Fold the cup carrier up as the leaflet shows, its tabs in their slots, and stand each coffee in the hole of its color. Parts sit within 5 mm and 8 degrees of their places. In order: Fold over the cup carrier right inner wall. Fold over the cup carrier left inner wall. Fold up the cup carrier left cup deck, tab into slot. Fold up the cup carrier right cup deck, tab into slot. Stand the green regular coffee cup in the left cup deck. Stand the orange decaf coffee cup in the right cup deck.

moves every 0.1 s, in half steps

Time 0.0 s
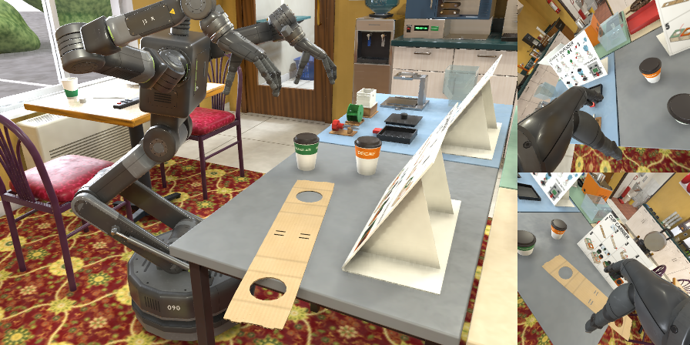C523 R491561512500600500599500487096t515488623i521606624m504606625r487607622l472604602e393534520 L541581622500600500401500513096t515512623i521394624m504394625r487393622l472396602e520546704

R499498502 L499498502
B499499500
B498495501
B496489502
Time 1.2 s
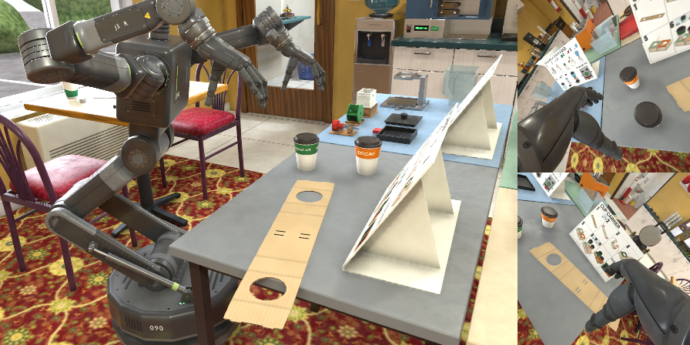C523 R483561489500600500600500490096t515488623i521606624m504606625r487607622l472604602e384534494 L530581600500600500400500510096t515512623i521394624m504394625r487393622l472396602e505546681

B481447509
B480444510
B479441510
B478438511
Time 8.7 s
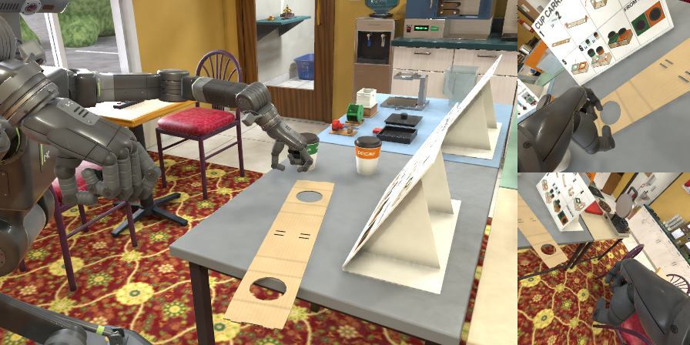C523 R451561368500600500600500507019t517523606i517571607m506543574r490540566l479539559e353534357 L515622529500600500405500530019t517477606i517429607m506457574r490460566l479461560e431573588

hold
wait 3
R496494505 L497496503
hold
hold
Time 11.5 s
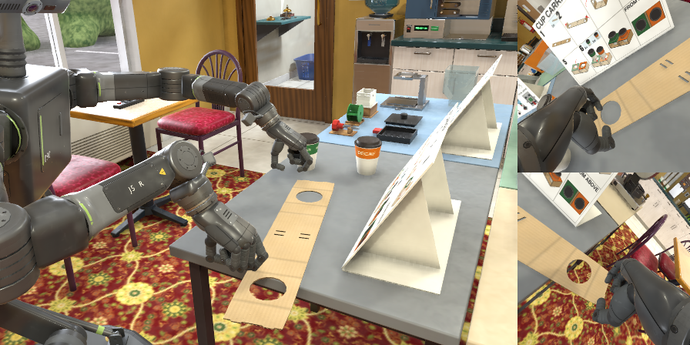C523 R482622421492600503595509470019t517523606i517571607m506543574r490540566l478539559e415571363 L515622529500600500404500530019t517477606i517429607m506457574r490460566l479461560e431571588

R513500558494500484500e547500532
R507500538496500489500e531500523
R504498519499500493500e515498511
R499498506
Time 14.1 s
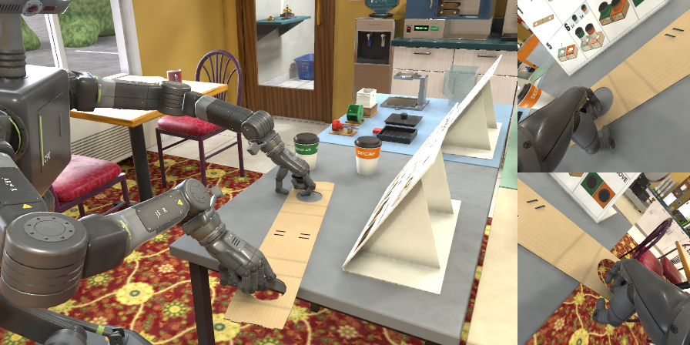C523 R486644433500600500595500470019t517523606i517571607m506543574r490540566l478539559e425580372 L518643533501600500405501530019t517477606i517430607m506457574r490460566l479461560e431582586

hold
Rt500503500i500497500 Lt500498501i500502501
Rt500505500i500495500 Lt500496501i500504501
hold
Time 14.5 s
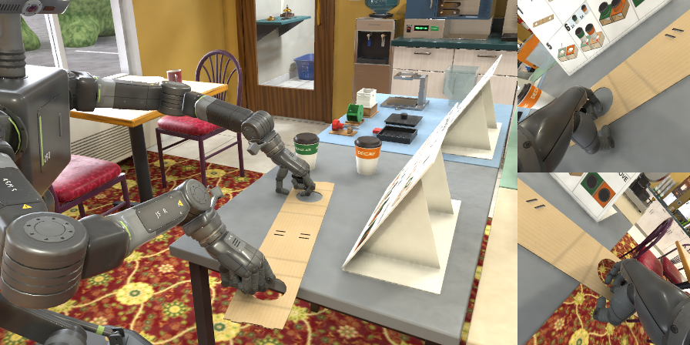C523 R486644433500600500595500470014t517527606i517567608m506543574r490540566l478539559e425580372 L518643533501600500405501530016t516475606i517432607m506457574r490460566l479461560e431582586

Ri500495500 Lt501496501i500504501
Ri500495500 Li500504501
Rt501502500i501495500 Li500504501
Rt501503500i501495500 Lt501497501i500504501
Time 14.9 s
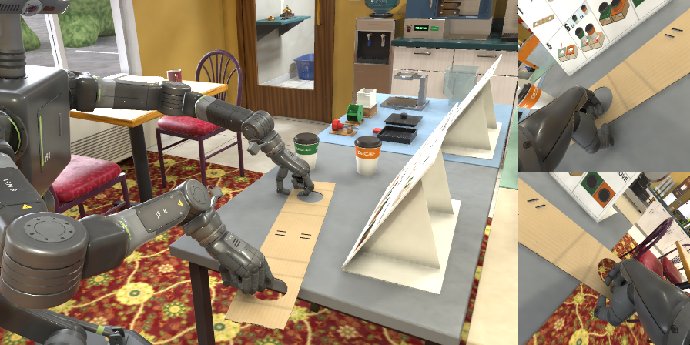C523 R486644433500600500595500470009t517529606i518563608m506543574r490540566l478539559e425580372 L518642533501600500405501530011t517473606i518437607m506457574r490460566l479461560e431582586

Rt500500499i500498499 Lt501497501i501504501
Rt500505498i501495497m500500498r500500498l501500498 Lt501496501i501504501
Rt501509496i502491495m500500497r500500497 Lt501500500i500500501
Rt501511496i502490495m500500497l501500497 Lt500496498i500504498m500500499r500500499l500500499
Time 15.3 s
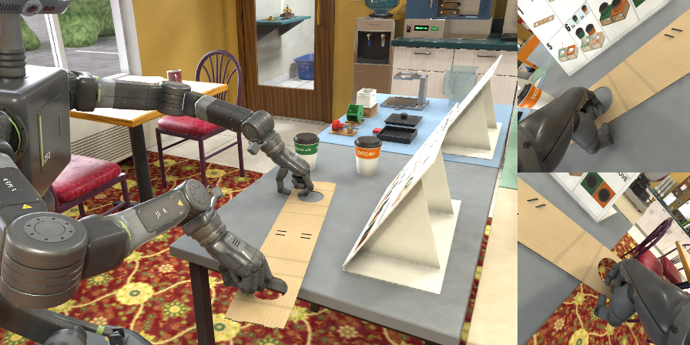C523 R486644433500600500595500470007t518530606i519561607m506543572r490540564l479539557e425580372 L518642533501600500405501530009t517472606i518439608m506457574r490460566l479461560e431582586

Rt501511496i502488495m500500497r500500497 Lt501491496i501508496m500500497r500500497l500500497
Rm500500497r500500497l501500498 Lt501489496i502511495l501500497
Rt501508497i501493498m500500497r500500497l500500498 Lm500500497r500500497
Rt500508497m500500497r500500497l500500498 Lt501490495m500500497r500500497l501499498
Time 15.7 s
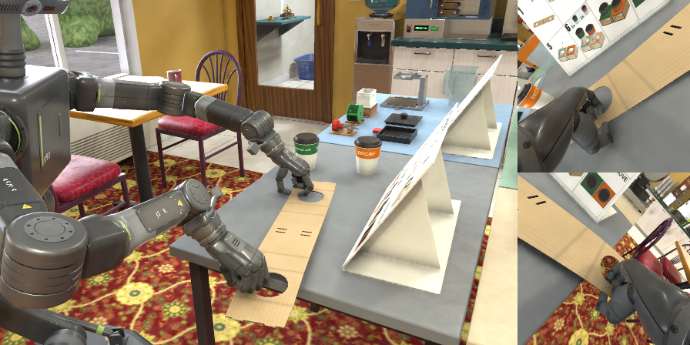C523 R486644433500600500595500470000t519538604i520551604m506544568r491540561l479539555e425580372 L518642533501600500405501530008t517470606i519438608m506457570r490460563l479461557e431582586

Rt500508497i500495499m500500497r500500497l500500498 Lm500500497l501500498
Rt500508496i500494498m500500497l500501498 Lm500500497r500500497l500500498
Rt501509496i502493497m500500497r499501498l500501498 Lm500500497r500500497l500500498
Rt501510495i502492496
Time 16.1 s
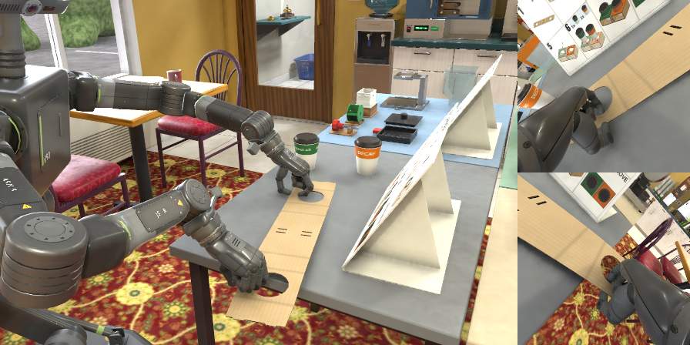C523 R486644433500600500595500470000t518539605i520550606m506544565r490540558l479540552e425580372 L518642533501600500405501530008t517470606i519438608m506457567r490460560l479460554e431582586

Rt501507496i501495497m500500499r500501500 Lt500495498i500506498r500500499
Rt500499500i500505500m500499503r500500503l500500503 Lt500501500i500501500m500500502r500500502l500500501
Rt499488501i498516501m500499507r500502505l500501505 Li500499500m500500502
Rt499484502i498520502m500499506r500500506l500499506 Lt500502500i500498500
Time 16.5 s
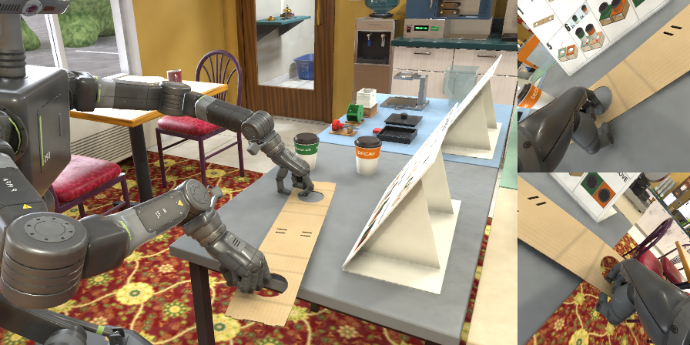C523 R486644433500600500595500470003t518533606i519560607m506543568r490541561l478541556e425580372 L518643533501600500405501531009t517471606i519438607m506457568r490460561l479460554e431582586

Rt499486501i498515501m500500504l500500503 Lt500503500i500497500
Rt500491501m500500505r500499503l500500502 Lt500504501i500496501
Rt500497500l500500501 Lt500508502i499491502m500500502r500500502l500500502
Rt500500499r500500502 Lt499508502i498490502m500500504l500501503
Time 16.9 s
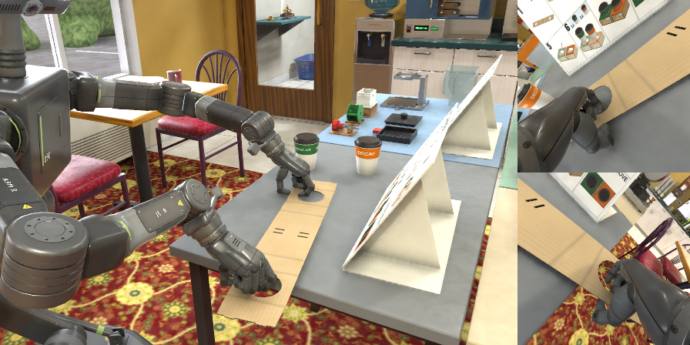C523 R486644433500600500595500470020t517522607i517571607m506543574r490540565l478540559e425580372 L518643533501600500405501531015t517475605i518433606m506457569r490460562l478460556e431582586

Rt500501499 Lt499508502i497490502m500500505r500500502l500501504
Rl501499501 Lt500506502r500500502l501501502
R499492502 L497502503t501502502i499497502m500500503r500500503l501500502
R499482502 L497492503t500498500i500503500m500500501
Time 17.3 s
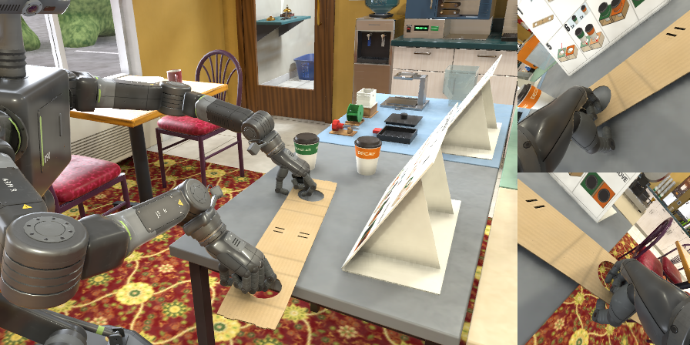C523 R486643433500600500595500470019t517523606i517571607m506543574r490540566l479539560e425580372 L518642533501600500405501531021t516478606i517428607m506457574r491460565l479461559e431582586

R499468502 L497478503t501493498i501508498m500500498r499499499l500499498e501482503
R497456501 L497460503t501488497i502512496m500500497r500500497
R496454500 L497452501t500501501i499498501m500500501r500500501l500500501
R496462500 L496462500i499494503r500500502l500500502
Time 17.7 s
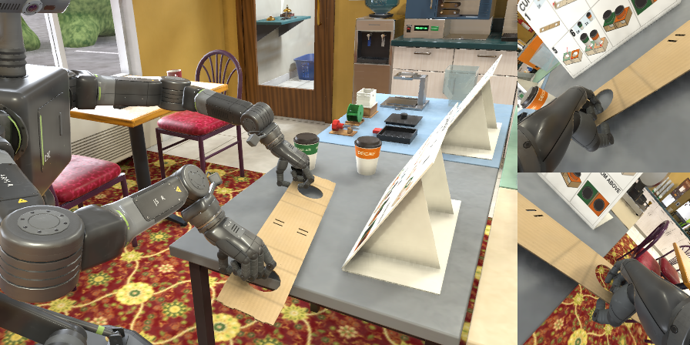C523 R486637434500600500595500470019t517523606i517571607m506543574r490540566l479539560e425577371 L518637533500600500405500530009t517471605i518436605m506457572r490460564l479461557e431578587

R498476499 L498474499t500507502i499493503r500500502
R500488500 Lt500503500r500500501
hold
hold
L497496501i500500499
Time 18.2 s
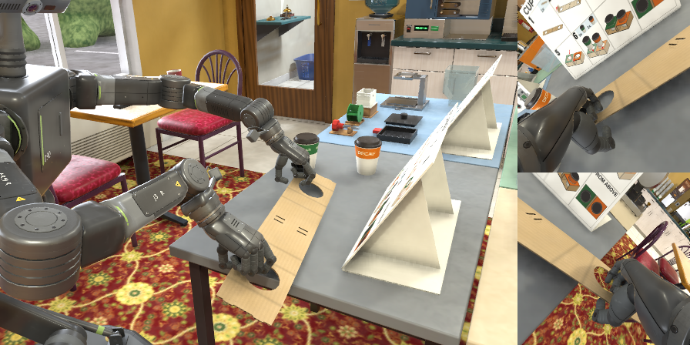C523 R486634433500600500595500470019t517523606i517571607m506543574r490540566l479539560e425576371 L518634533500600500405500530019t517477606i517429608m506457574r490460566l479461559e431577587

R497500501
R495514502
R490528502
R489538504
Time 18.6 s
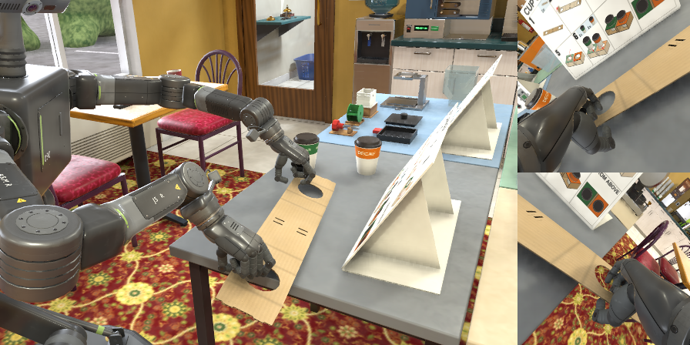C523 R486635434500600500595500470019t517523606i517571607m506543574r490540566l479539560e425577371 L518634533500600500405500530019t517477606i517429607m506457574r490460566l479461559e431577588

R490538502
R492536503
R492534503
R489530504
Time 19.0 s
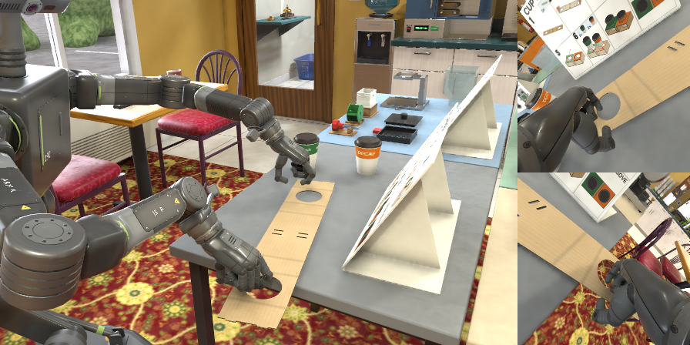C523 R484643434500600500595500470019t517523606i517571607m506543574r490540566l479539560e424581372 L518634533500600500405500530019t517477606i517429607m506457574r490460566l479461559e431577588

R485522504
R488512503
hold
hold
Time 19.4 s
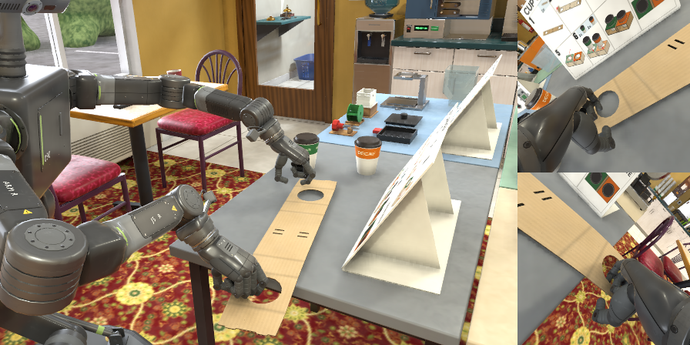C523 R482647435500600500595500470019t517523606i517571607m506543574r490540566l479539560e424583372 L518634533500600500405500530019t517477606i517429607m506457574r490460566l479461559e431577588

Rm500501500
hold
R503496499500504500500
R508496497500508500500e510494507
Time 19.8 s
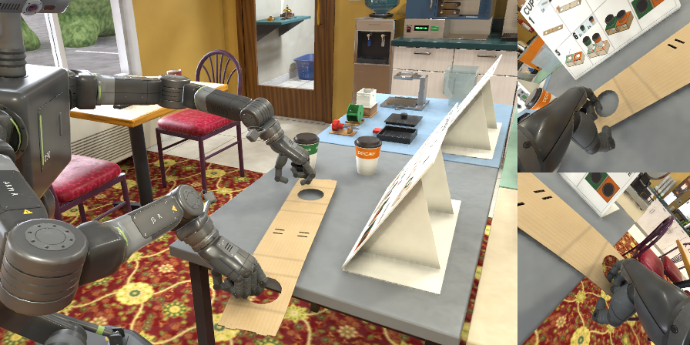C523 R482647435500600500595500470019t517523606i517571607m506544574r490540566l479539560e424583372 L518634533500600500405500530019t517477606i517429607m506457574r490460566l479461559e431577588

R510488498
R504478500500504500500
R500464500
R498456499
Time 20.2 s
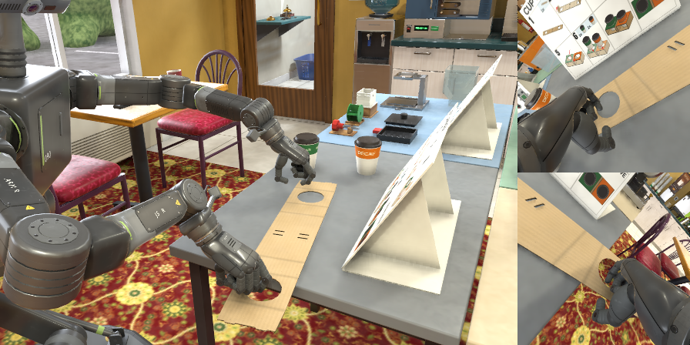C523 R484644434500600500594500466020t517523606i517571607m506544574r490540566l479539560e425581372 L518634533500600500405500530019t517477606i517429607m506457574r490460566l479461559e431577588

R498456499m500499500
R499462502
R499474502
R497486501
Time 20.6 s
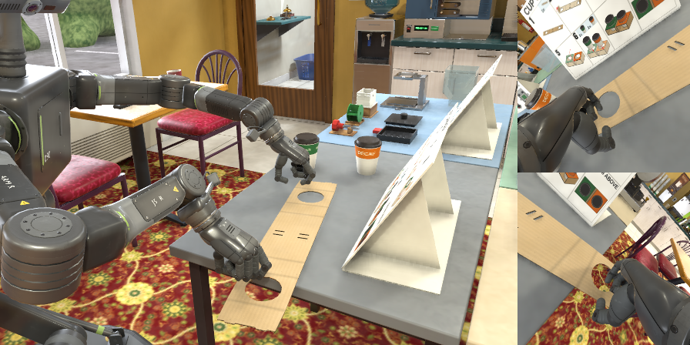C523 R484637434500600500594500466019t517523606i517571607m506543574r490540566l479539560e425578372 L518634534500600500405500530019t517477606i517429607m506457574r490460566l479461559e431577588

hold
hold
hold
L503516499500502500500
L506532496499504502500
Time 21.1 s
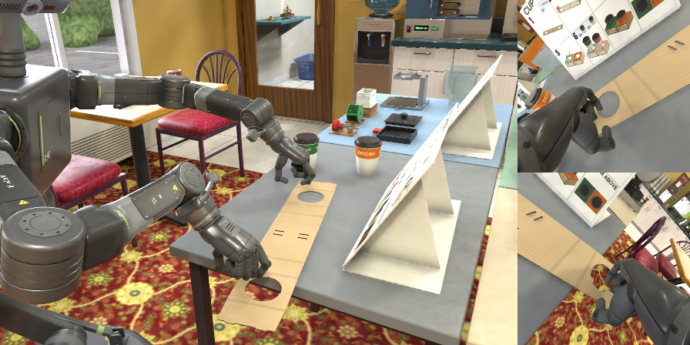C523 R484636434500600500594500466019t517523606i517571607m506543574r490540566l479539560e425578372 L518634533500600500405500531019t517477606i517429607m506457574r490460566l479461559e431577587

L504540495499506502500
L503534499
L500528500
L497524501
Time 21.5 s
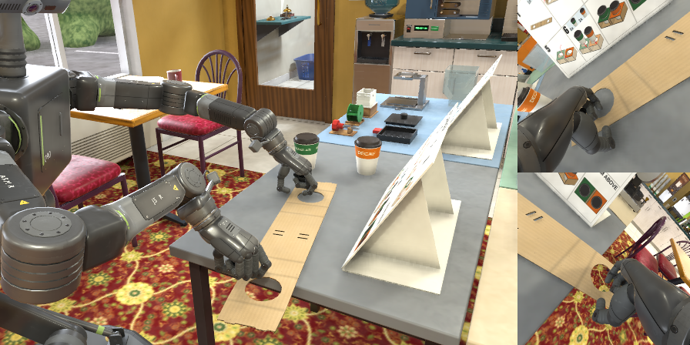C523 R484636434500600500594500466019t517523606i517571607m506543574r490540566l479539560e425578372 L519642533499600500406499533019t517477606i517429607m506457574r490460566l479461559e432581585

L497512501
Lt500499500i500500501
L497508501t500499501
Li500500502
hold
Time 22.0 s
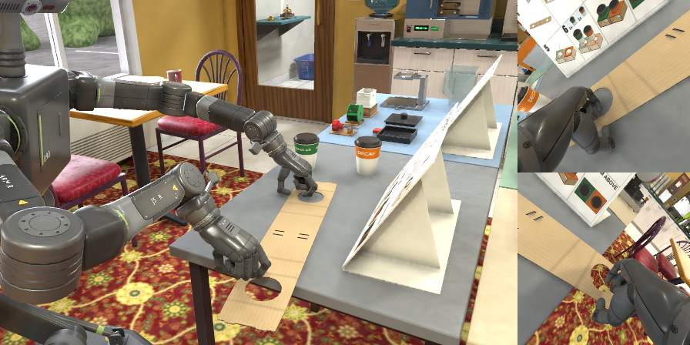C523 R484636434500600500594500466019t517523606i517571607m506543574r490540566l479539560e425578372 L519643533500600499406500533018t517477606i517430607m506457574r490460566l479461559e432582584

hold
hold
L495510502502500501500i499499502
hold
Lt500500501i499498502
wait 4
Li499497503
hold
hold
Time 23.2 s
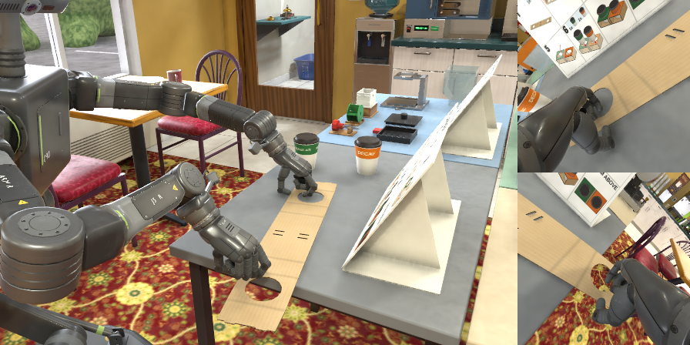C523 R484636434500600500594500466019t517523606i517571607m506543574r490540566l479539560e425578372 L519642533501600500406501533018t517477607i517430607m506457574r490460566l479461559e432582584

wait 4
Li499496503
hold
hold
hold
Li499495503
hold
hold
Lt501501500
hold
hold
Li499494503
hold
hold
hold
Lt500500501
hold
hold
hold
Lt499501500
hold
hold
Li499494503
hold
hold
Li499493503
hold
Lt500500501
hold
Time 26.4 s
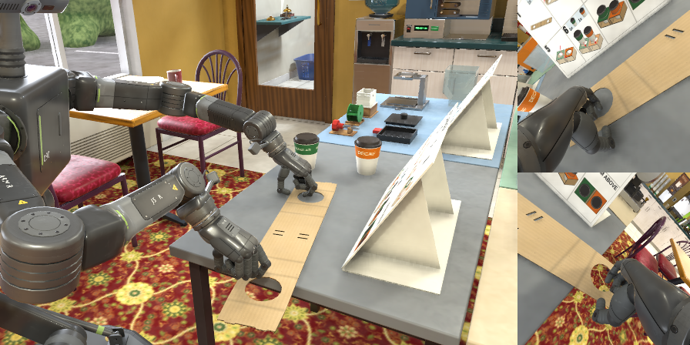C523 R484636434500600500594500466019t517523606i517571607m506543574r490540566l479539560e425578372 L519642533501600500406501533019t517477606i517429607m506457574r490460566l479461559e431582585

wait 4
Li498495503
hold
hold
L497506503
L497504503t501498500i500500502
Lt501495500i501504501
L497504503i501505500
Li500505500
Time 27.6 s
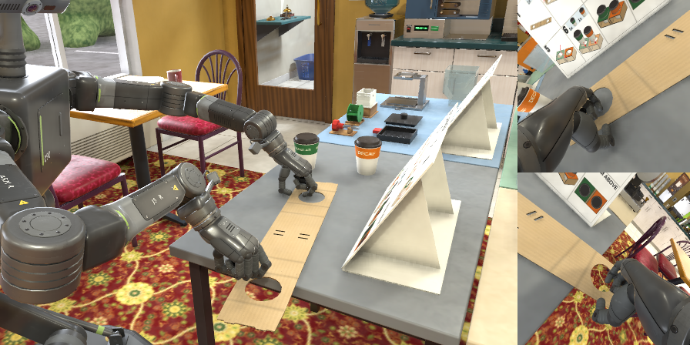C523 R484636434500600500594500466019t517523606i517571607m506543574r490540566l479539560e425578372 L519642533500600500406501533015t517474607i517430608m506457574r490460566l479461559e432582585

Li500505500
Li500505501
Lt500499500
Lt500497500i501505501
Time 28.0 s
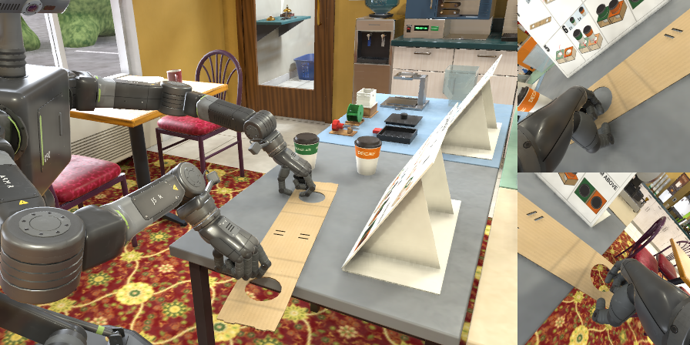C523 R484636434500600500594500466019t517523606i517571607m506543574r490540566l479539560e425578372 L519642533500600500406500533010t517471607i518437608m506457574r490460566l479461559e432582585

Lt500496500i501505500
Lt500500499i500501500
Lt500496497i500504497m500500499r500500499l500500499
Lt501491495i502509495m500500497r500500497l500500497
R499498502 Lt501488495i502511495l501500497
